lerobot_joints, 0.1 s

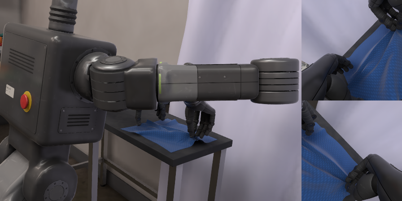R joints 108 46 -107 130 50 -69 83, 449 -121 35, 0 0 -100, 98 20 0, 0, tips 16 37 123, 21 50 125, 5 49 124, -12 47 122, -28 49 109. L joints 71 35 -75 135 28 -96 73, 425 60 29, 14 -1 -99, -97 22 -13, 76, tips 15 -1 124, 21 -92 126, 4 -92 125, -13 -93 121, -28 -94 108. Torso joints 192. Base. Camera -380 -809 445, 65 71 -28, 75 -66 7
{"right_j1.pos": 107.7, "right_j2.pos": 46.2, "right_j3.pos": -107.5, "right_j4.pos": 129.8, "right_j5.pos": 49.9, "right_j6.pos": -69.0, "right_j7.pos": 82.5, "right_grip.pos": 0, "right_thumb_x.pos": 15.6, "right_thumb_y.pos": 37.1, "right_thumb_z.pos": 123.3, "right_index_x.pos": 20.9, "right_index_y.pos": 50.3, "right_index_z.pos": 125.4, "right_middle_x.pos": 4.7, "right_middle_y.pos": 49.1, "right_middle_z.pos": 123.7, "right_ring_x.pos": -12.0, "right_ring_y.pos": 47.2, "right_ring_z.pos": 121.5, "right_little_x.pos": -28.0, "right_little_y.pos": 49.0, "right_little_z.pos": 109.3, "left_j1.pos": 71.0, "left_j2.pos": 34.8, "left_j3.pos": -74.7, "left_j4.pos": 134.7, "left_j5.pos": 28.1, "left_j6.pos": -95.7, "left_j7.pos": 72.9, "left_grip.pos": 79, "left_thumb_x.pos": 15.1, "left_thumb_y.pos": -1.4, "left_thumb_z.pos": 124.5, "left_index_x.pos": 21.2, "left_index_y.pos": -92.2, "left_index_z.pos": 125.8, "left_middle_x.pos": 3.8, "left_middle_y.pos": -91.9, "left_middle_z.pos": 125.3, "left_ring_x.pos": -12.7, "left_ring_y.pos": -92.8, "left_ring_z.pos": 121.4, "left_little_x.pos": -27.8, "left_little_y.pos": -93.7, "left_little_z.pos": 107.6, "t1.pos": 191.9, "forward.pos": 0.0, "left.pos": 0.0, "turn_left.pos": 0.0}

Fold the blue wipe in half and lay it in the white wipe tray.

{"right_j1.pos": 107.6, "right_j2.pos": 46.2, "right_j3.pos": -107.5, "right_j4.pos": 129.8, "right_j5.pos": 49.9, "right_j6.pos": -69.0, "right_j7.pos": 82.5, "right_grip.pos": 0, "right_thumb_x.pos": 16.7, "right_thumb_y.pos": 48.1, "right_thumb_z.pos": 119.4, "right_index_x.pos": 19.9, "right_index_y.pos": 40.6, "right_index_z.pos": 121.4, "right_middle_x.pos": 4.7, "right_middle_y.pos": 47.8, "right_middle_z.pos": 122.9, "right_ring_x.pos": -12.0, "right_ring_y.pos": 47.2, "right_ring_z.pos": 121.5, "right_little_x.pos": -27.9, "right_little_y.pos": 48.9, "right_little_z.pos": 109.3, "left_j1.pos": 71.3, "left_j2.pos": 34.5, "left_j3.pos": -74.7, "left_j4.pos": 134.3, "left_j5.pos": 28.7, "left_j6.pos": -96.0, "left_j7.pos": 72.6, "left_grip.pos": 64, "left_thumb_x.pos": 15.1, "left_thumb_y.pos": -11.4, "left_thumb_z.pos": 124.5, "left_index_x.pos": 21.2, "left_index_y.pos": -83.2, "left_index_z.pos": 125.8, "left_middle_x.pos": 3.8, "left_middle_y.pos": -80.9, "left_middle_z.pos": 125.3, "left_ring_x.pos": -12.7, "left_ring_y.pos": -81.8, "left_ring_z.pos": 121.3, "left_little_x.pos": -27.8, "left_little_y.pos": -83.7, "left_little_z.pos": 109.6, "t1.pos": 191.9, "forward.pos": 0.0, "left.pos": -0.1, "turn_left.pos": 0.0}
